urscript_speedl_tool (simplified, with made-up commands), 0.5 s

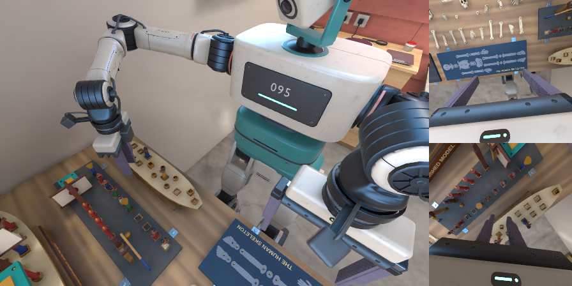R -253 510 385, 0 100 2, -2 -2 100, 35. L 163 378 112, 0 100 0, -78 0 63, 128. Base. Camera 644, 2 72 69, 100 -3 0

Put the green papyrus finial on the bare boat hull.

right: speedl(in_tool([0.021, -0.144, 0.090, 0.02, -0.01, 1.26]), a=5)
right: rq_move(186)
left: speedl(in_tool([0.000, 0.000, 0.000, 0.00, 0.00, 0.00]), a=5)
left: rq_move(0)
set_base([0.000, 0.000, 0.000])
